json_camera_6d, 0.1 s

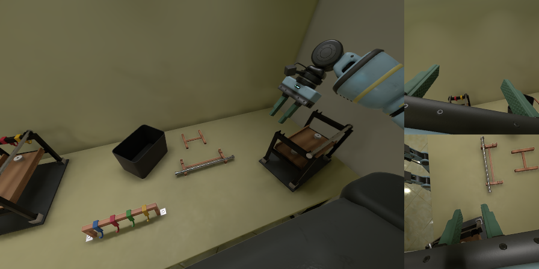R 261 -63 552, -45 75 49, -41 -66 63, 34. L -488 -45 76, -23 -63 75, 91 13 39, 110. Base. Head -20 44. Camera 639, 0 -72 -70
{"right": {"position": [0.261, -0.063, 0.552], "rotation": [-0.794, -0.081, -0.603, -0.412, -0.656, 0.632], "gripper": 0.034}, "left": {"position": [-0.488, -0.045, 0.076], "rotation": [0.342, -0.768, -0.541, 0.912, 0.132, 0.389], "gripper": 0.110}, "base": [0.000, 0.000, 0.000], "head": [-0.349, 0.769]}

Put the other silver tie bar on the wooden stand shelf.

{"right": {"position": [0.209, -0.061, 0.558], "rotation": [-0.783, -0.121, -0.611, -0.395, -0.661, 0.638], "gripper": 0.034}, "left": {"position": [-0.488, -0.045, 0.076], "rotation": [0.342, -0.768, -0.542, 0.912, 0.132, 0.389], "gripper": 0.110}, "base": [0.000, 0.000, 0.000], "head": [-0.348, 0.769]}
